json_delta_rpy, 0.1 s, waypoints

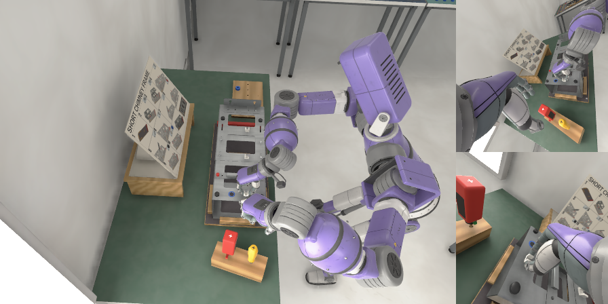R 519 127 171, 0 1 -100, 100 -1 0, 5, tips 15 32 124, 16 60 126, 7 45 62, -10 43 56. L 498 353 393, 0 0 -100, -68 73 0, 60, tips 15 -9 124, 24 -84 125, 6 -84 125, -10 -40 66. Base. Camera 580 769 1211, 1 -62 -78, -100 -5 3

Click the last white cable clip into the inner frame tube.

{"right": {"position": {"x": 0.0, "y": 0.4, "z": 0.6}, "grip": 0.00, "thumb": {"thumb_x": 0.5, "thumb_y": 4.0, "thumb_z": -1.0}, "index": {"index_x": 0.5, "index_y": -4.0, "index_z": -1.0}, "middle": {"middle_x": -0.1, "middle_y": -0.5, "middle_z": 0.9}, "ring": {"ring_x": 0.0, "ring_y": -0.4, "ring_z": 0.0}}, "left": {"position": {"x": 0.4, "y": 0.8, "z": -0.3}, "grip": 0.64, "thumb": {"thumb_x": 0.1, "thumb_y": 0.0, "thumb_z": 0.0}, "index": {"index_x": 0.0, "index_y": 0.2, "index_z": 0.0}, "middle": {"middle_x": 0.0, "middle_y": -0.2, "middle_z": 0.0}, "ring": {"ring_x": 0.0, "ring_y": 0.0, "ring_z": 0.1}}, "base": {"forward": -0.5, "left": 0.1, "turn_left": 0.0}}
